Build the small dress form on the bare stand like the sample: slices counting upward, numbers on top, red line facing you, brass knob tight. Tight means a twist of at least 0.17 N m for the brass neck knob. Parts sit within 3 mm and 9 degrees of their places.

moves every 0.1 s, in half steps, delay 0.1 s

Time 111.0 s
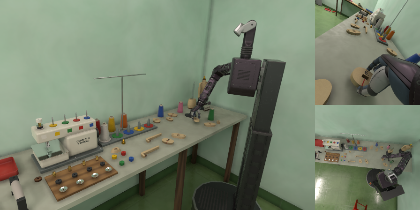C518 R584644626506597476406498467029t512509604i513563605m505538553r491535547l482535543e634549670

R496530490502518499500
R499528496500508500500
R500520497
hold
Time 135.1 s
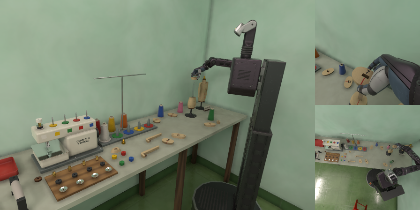C518 R582566671466587466427499569028t513511604i512567605m505538553r491536547l482536542e681534663

hold
hold
hold
Rt500517498i503485498r500501500
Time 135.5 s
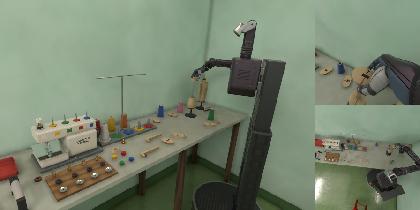C518 R583567671466588466428499569028t513511604i512567605m505538553r491536547l482536542e682534663

R497500497
R496500495
hold
hold
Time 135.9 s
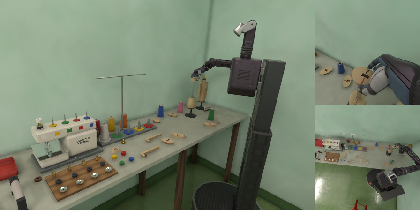C518 R582568671466588466428499569028t512512605i514567605m505538553r491536547l482536542e681534663

hold
R499510498499502498500
R497520497496504498500
R497526497
R497528497499502498500t502516497i500484497
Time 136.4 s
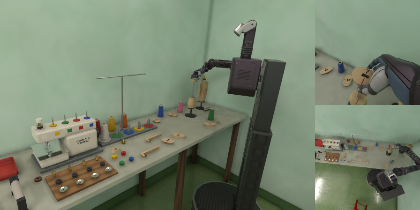C518 R582570671466587465429500570028t512512605i514567605m505538553r491536547l482536542e681534663

R499528498
R499528498
R499532498
R499542498
